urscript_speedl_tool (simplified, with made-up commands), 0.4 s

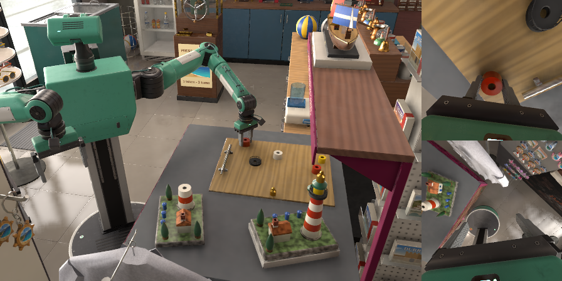R -439 613 830, 1 100 0, -82 1 -58, 110. L 150 929 1465, 0 100 -1, -81 0 -58, 46. Base. Camera 954, -1 53 85, 100 2 0

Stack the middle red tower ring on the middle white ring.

right: speedl(in_tool([0.000, 0.000, 0.000, 0.00, 0.00, 0.00]), a=5)
right: rq_move(0)
left: speedl(in_tool([0.035, 0.081, -0.102, 0.00, 0.00, 0.00]), a=5)
left: rq_move(170)
set_base([0.000, 0.000, 0.000])
